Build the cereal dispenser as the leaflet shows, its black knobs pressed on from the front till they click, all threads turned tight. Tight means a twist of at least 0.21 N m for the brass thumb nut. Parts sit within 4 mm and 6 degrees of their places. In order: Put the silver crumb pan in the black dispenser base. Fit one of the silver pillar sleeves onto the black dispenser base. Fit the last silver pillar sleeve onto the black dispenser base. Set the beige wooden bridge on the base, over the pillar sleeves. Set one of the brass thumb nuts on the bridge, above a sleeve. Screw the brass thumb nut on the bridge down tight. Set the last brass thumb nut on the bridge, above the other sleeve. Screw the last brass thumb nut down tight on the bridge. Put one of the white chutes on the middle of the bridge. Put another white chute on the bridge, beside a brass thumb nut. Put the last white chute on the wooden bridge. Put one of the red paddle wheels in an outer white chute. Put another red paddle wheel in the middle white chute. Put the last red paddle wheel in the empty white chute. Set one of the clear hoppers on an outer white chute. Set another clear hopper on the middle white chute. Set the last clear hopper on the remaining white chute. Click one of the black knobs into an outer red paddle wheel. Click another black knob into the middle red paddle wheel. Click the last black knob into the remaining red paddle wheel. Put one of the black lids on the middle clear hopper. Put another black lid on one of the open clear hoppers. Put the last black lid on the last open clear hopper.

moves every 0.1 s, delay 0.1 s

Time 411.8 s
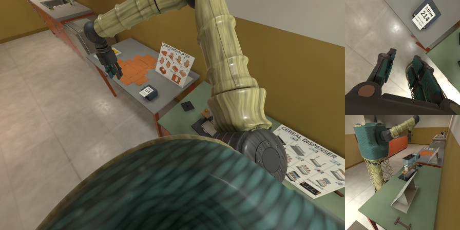C557 R410620402499600501597501477040e522523384 E466557

R503500501500501501500 B499500444
B499500436
R501499499 B500500430
B500500427
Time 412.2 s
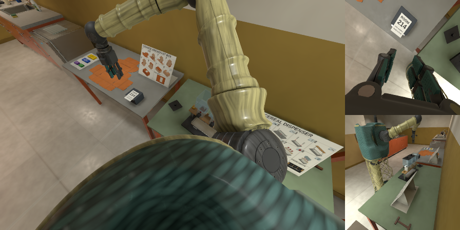C557 R410620402499600502597502476040e523522384 E466557

B500500428
B500500432
B500500439
B500500447
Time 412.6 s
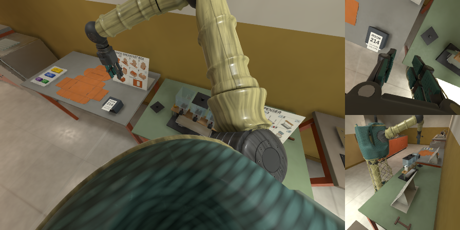C557 R410620402498600501597502476040e523523384 E466557

B500500459
R498500499 B500500473
B500500487
R497500498
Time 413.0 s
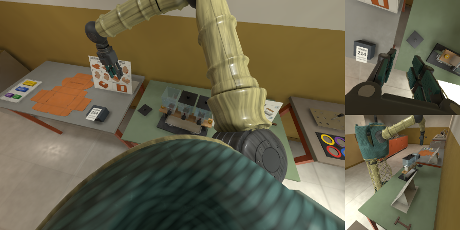C557 R410620402498600501597502476040e523523384 E466557

hold
hold
hold
R504513500500501500506
